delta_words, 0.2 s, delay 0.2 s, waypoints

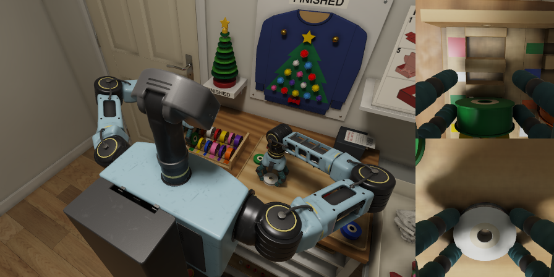R 220 780 634, 0 100 0, 88 0 -48, 43, tips 19 -29 131, 19 30 131, -19 30 131, -19 -30 131. L -112 735 851, -15 99 8, 47 1 88, 47, tips 19 32 131, 19 -31 131, -19 -34 131, -19 34 131. Base. Camera 802, -3 66 75, 100 4 0

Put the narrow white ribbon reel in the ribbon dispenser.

R left 2 up 29 away 2 tipaway 0 close 15t500512497i500478493m500478493r500521494 L right 7 down 9 near 4 tipaway 5 tipleft 8 open 17t500513500i500487500m500511498r500489498 B500500500
